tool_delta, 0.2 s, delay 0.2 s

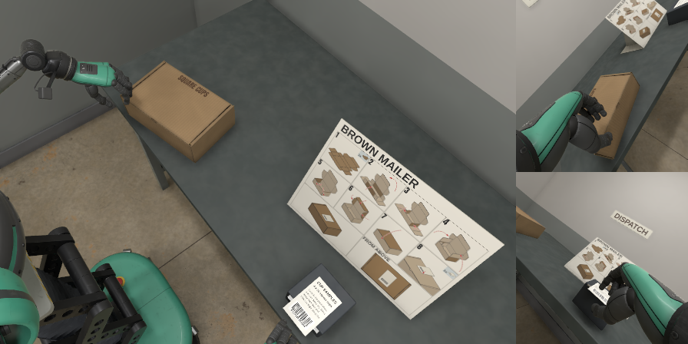R 64 876 91, 31 73 61, 33 -68 65, 17, tips 15 24 124, 16 70 125, 6 44 74, -10 40 66, -21 39 59. L -366 809 666, 17 99 3, -97 17 -19, 32, tips 15 -23 124, 21 -70 126, 4 -71 125, -12 -71 122, -28 -73 109. Base. Camera 1794, 2 87 49, 100 -2 0

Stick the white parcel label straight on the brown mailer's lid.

R481483500491500501501t500499500i500500500m500500500r500500500l500500500 L500500500500500500501t500500500i500500499m500500500r500500500l500500500 B500500500
